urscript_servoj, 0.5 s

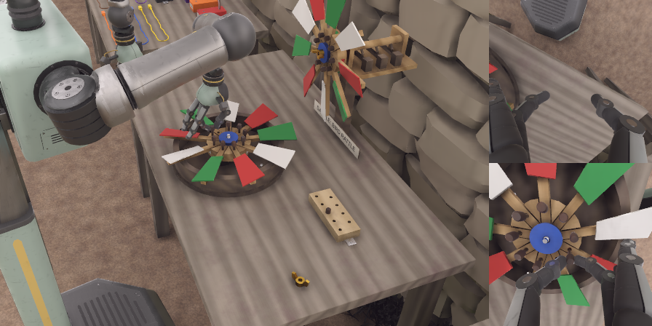R joints 104 5 -114 92 -67 16 1, 489 22 122, -6 0 -100, -100 6 6, 9, tips 0 -14 145, 23 84 143, 0 12 146, -23 78 145. L joints 114 74 -119 135 -78 2 74, 362 322 142, 1 -6 -100, -24 97 -6, 65, tips 0 42 145, 23 -103 129, 0 -41 146, -23 -102 129. Torso joints 746. Base. Camera -103 -1148 1049, 40 66 -63, 86 -51 1
servoj([1.8089, 0.0799, -1.9835, 1.6017, -1.1691, 0.2775, 0.0124]) # right
rq_move(237) # right
set_thumb([0.000, -0.014, 0.145]) # right
set_index([0.023, 0.084, 0.143]) # right
set_middle([0.000, 0.012, 0.146]) # right
set_ring([-0.023, 0.078, 0.145]) # right
servoj([1.9900, 1.2935, -2.0816, 2.3644, -1.3585, 0.0265, 1.2862]) # left
rq_move(123) # left
set_thumb([0.000, 0.042, 0.145]) # left
set_index([0.023, -0.103, 0.129]) # left
set_middle([0.000, -0.041, 0.146]) # left
set_ring([-0.023, -0.102, 0.129]) # left
set_torso([0.746])
set_base([0.000, 0.000, 0.0000])

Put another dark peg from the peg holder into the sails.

servoj([1.7951, 0.0674, -1.9939, 1.5830, -1.1683, 0.2765, 0.0058]) # right
rq_move(255) # right
set_thumb([0.000, -0.006, 0.142]) # right
set_index([0.023, 0.089, 0.139]) # right
set_middle([0.000, 0.001, 0.141]) # right
rq_move(122) # left
set_ring([-0.023, -0.102, 0.130]) # left
set_base([0.000, 0.000, -0.0003])
